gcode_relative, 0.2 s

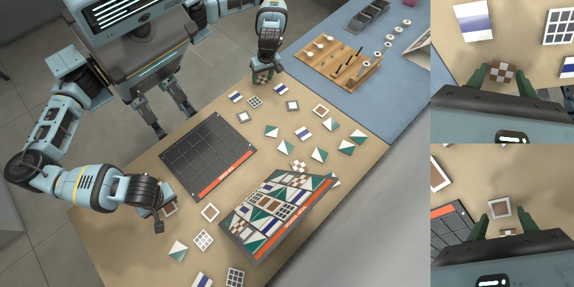R 564 -292 42, 0 0 -100, -11 -99 0, 62. L 395 349 17, 1 1 -100, -40 -92 -1, 62. Base. Camera 800 -210 774, -36 24 -90, 65 75 -7

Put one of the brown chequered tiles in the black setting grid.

T2 G91 G1 X-0.1 Y-0.1 Z-0.3 A0.0 B-0.4 C0.0 S43.9
